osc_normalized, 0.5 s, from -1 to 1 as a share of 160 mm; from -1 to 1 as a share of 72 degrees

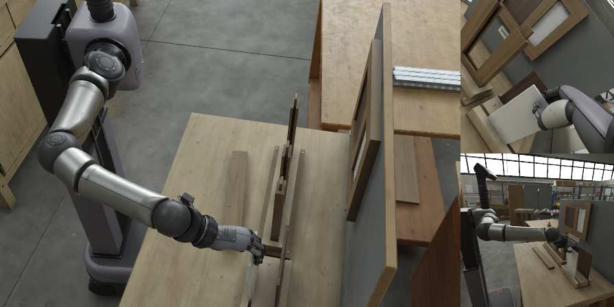R 459 -564 1068, 27 1 -96, 96 4 27, 0, tips 19 51 91, 18 63 106, 4 62 106, -10 62 102. Base. Camera 472 -1095 1969, -6 67 -74, 100 8 -1

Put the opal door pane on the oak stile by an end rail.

[0.000, -0.002, 0.054, 0.000, 0.000, 0.000, 1.00, 0.000, 0.000, 0.000, 0.001, 0.000, -0.002, -0.001, -0.019, -0.012, 0.000, 0.000, 0.000, 0.000, 0.000, 0.000]
